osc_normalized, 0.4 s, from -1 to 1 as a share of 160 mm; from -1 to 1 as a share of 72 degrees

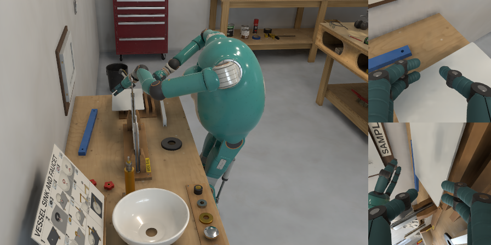R 400 -281 114, 70 53 -47, -47 -15 -87, 37, tips 0 -27 145, 12 26 147, -12 26 147. L 567 -202 138, 65 -34 -67, -47 -88 0, 29, tips 0 24 145, 12 -22 146, -12 -22 146. Base. Camera 299 1714 1069, -6 -86 -51, -100 5 3

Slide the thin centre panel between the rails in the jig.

[0.000, 0.000, 0.000, 0.000, 0.000, 0.000, 0.42, 0.000, 0.000, 0.000, 0.000, 0.000, 0.000, 0.000, 0.000, 0.000, 0.046, -0.028, -0.245, 0.000, 0.000, 0.000, 0.53, 0.000, 0.000, 0.000, 0.000, 0.000, 0.000, 0.000, 0.000, 0.000, 0.000, 0.000, 0.000]
